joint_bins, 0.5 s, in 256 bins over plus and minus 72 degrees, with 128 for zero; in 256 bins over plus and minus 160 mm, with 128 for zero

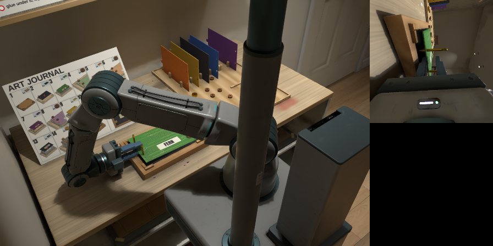R joints -46 68 2 90 -45 101 -104, 421 173 57, 1 -99 -11, 0 -11 99, 21. Torso joints 554. Base. Camera -352 448 863, 64 -39 -66, -56 -83 -5

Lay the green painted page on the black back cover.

126 130 129 122 129 132 126 50 128 128 128 128
